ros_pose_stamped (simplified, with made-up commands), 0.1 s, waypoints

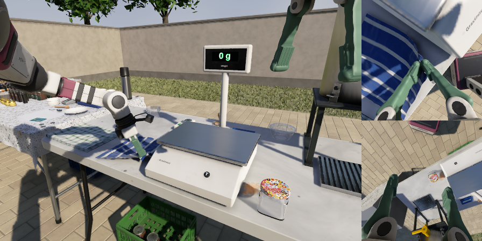R 522 72 387, 0 0 -100, 0 100 0, 100. L 296 511 54, 32 -2 -95, 5 -100 4, 2. Camera 279 -155 415, 23 91 -35, 97 -26 -2
right_pose: {position: {x: 0.5219, y: 0.0724, z: 0.3867}, orientation: {x: 0.000, y: 1.000, z: -0.001, w: 0.000}}
right_gripper: {position: 0.1000}
left_pose: {position: {x: 0.2956, y: 0.5106, z: 0.0538}, orientation: {x: 0.987, y: 0.030, z: 0.160, w: 0.013}}
left_gripper: {position: 0.0018}

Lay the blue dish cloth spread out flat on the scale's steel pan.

right_pose: {position: {x: 0.5219, y: 0.0719, z: 0.3867}, orientation: {x: 0.000, y: 1.000, z: 0.000, w: 0.000}}
left_pose: {position: {x: 0.3130, y: 0.5217, z: 0.0993}, orientation: {x: 0.986, y: 0.050, z: 0.158, w: 0.017}}
left_gripper: {position: 0.0000}
